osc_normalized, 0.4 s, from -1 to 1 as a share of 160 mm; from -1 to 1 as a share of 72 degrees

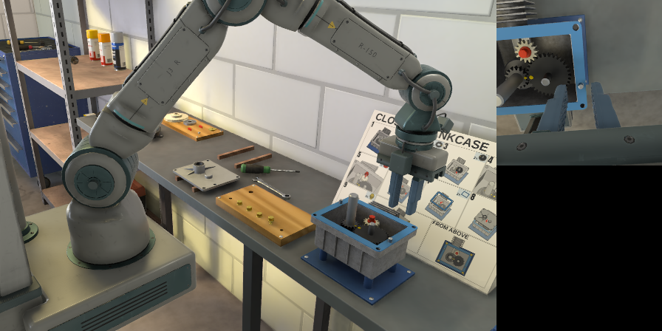R 485 -361 193, 0 0 -100, -3 -100 0, 26. Base. Camera -214 -694 582, 61 68 -40, 75 -66 2

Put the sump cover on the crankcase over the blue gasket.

[0.004, 0.272, 0.084, 0.000, 0.000, 0.025, 0.00, 0.000, 0.000, 0.000]
